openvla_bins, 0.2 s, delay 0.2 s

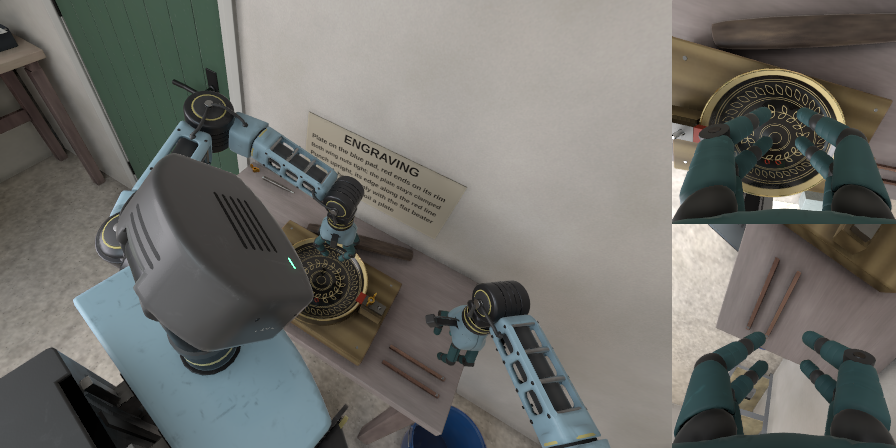R 246 262 748, -14 60 79, 4 -79 61, 37, tips 18 -27 131, 19 27 131, -19 26 131, -19 -26 131. L 0 64 881, -8 54 84, 96 28 -9, 26, tips 18 21 131, 19 -21 131, -19 -21 131, -19 21 131. Base. Camera 855, 13 -60 -79

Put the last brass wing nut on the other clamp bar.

128 128 128 128 128 128 84 128 128 128 128 128 128 128 128 128 128 128 128 99 100 152 135 118 98 59 128 128 128 128 128 128 128 128 128 128 128 128 128 128 128
